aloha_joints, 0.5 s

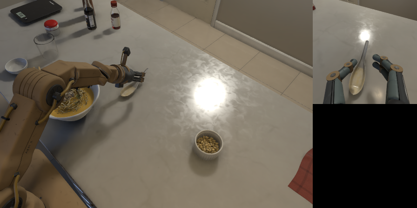R joints -20 50 80 96 -6 -8, 582 173 79, 74 18 -64, 33 -94 12, 33, tips 0 -24 122, 10 23 123, -10 23 123. Torso joints 493. Camera 165 -312 693, 47 42 -78, 69 -72 3
[-0.353, 0.876, 1.388, 1.682, -0.102, -0.138, 0.31, 0.000, -0.024, 0.122, 0.010, 0.023, 0.123, -0.010, 0.023, 0.123, 0.493]

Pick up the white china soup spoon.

[-0.425, 0.953, 1.336, 1.795, -0.266, 0.118, 0.31, 0.000, -0.024, 0.122, 0.010, 0.024, 0.124, -0.010, 0.024, 0.124, 0.493]
